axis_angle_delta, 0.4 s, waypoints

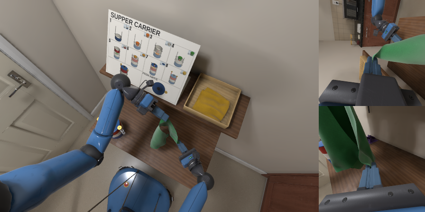R 482 -88 184, 51 78 -35, 84 -54 3, 2. L 497 20 424, -4 -89 -45, 7 45 -89, 2. Base. Camera 293 -51 1037, 36 17 -92, 47 -88 2

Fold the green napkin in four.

right position: 0.8 -2.0 2.3; rotation: -0.97 -0.10 0.21 7.1; gripper: 0.3
left position: -1.1 1.3 -0.9; rotation: -0.36 0.07 0.93 4.7; gripper: 0.3
base: 0.0 0.0 0.0
